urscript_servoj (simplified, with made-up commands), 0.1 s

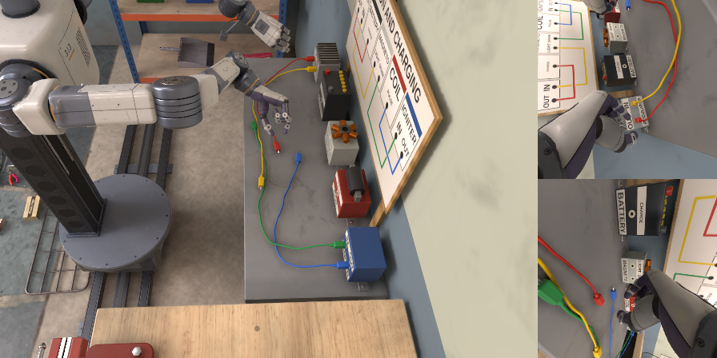R joints 96 6 -117 81 46 -89 57, 647 -80 871, 14 -73 -67, 98 20 0, 14, tips 15 27 124, 15 67 125, 6 43 74, -10 40 65, -22 39 59. L joints 116 46 -141 98 20 -20 37, 688 281 900, 65 36 -67, -49 87 0, 14, tips 16 -27 124, 15 -67 126, 6 -44 74, -10 -40 66, -21 -39 60. Torso joints 619. Base. Camera 547 -862 1741, 6 57 -82, 100 -5 4
right: servoj([1.6718, 0.0968, -2.0401, 1.4169, 0.8037, -1.5460, 0.9964])
right: rq_move(219)
right: set_thumb([0.015, 0.027, 0.124])
right: set_index([0.015, 0.067, 0.125])
right: set_middle([0.006, 0.043, 0.074])
right: set_ring([-0.010, 0.040, 0.065])
right: set_little([-0.022, 0.039, 0.059])
left: servoj([2.0220, 0.8071, -2.4685, 1.7140, 0.3410, -0.3414, 0.6504])
left: rq_move(219)
left: set_thumb([0.016, -0.027, 0.124])
left: set_index([0.015, -0.067, 0.126])
left: set_middle([0.006, -0.044, 0.074])
left: set_ring([-0.010, -0.040, 0.066])
left: set_little([-0.021, -0.039, 0.060])
set_torso([0.619])
set_base([0.000, 0.000, 0.0000])

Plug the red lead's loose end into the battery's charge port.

right: servoj([1.6322, 0.0863, -2.0539, 1.3944, 0.7767, -1.5336, 1.0148])
right: set_thumb([0.015, 0.026, 0.124])
right: set_index([0.015, 0.067, 0.126])
right: set_ring([-0.010, 0.040, 0.066])
right: set_little([-0.021, 0.039, 0.059])
left: set_thumb([0.015, -0.027, 0.124])
set_base([0.000, 0.000, 0.0001])
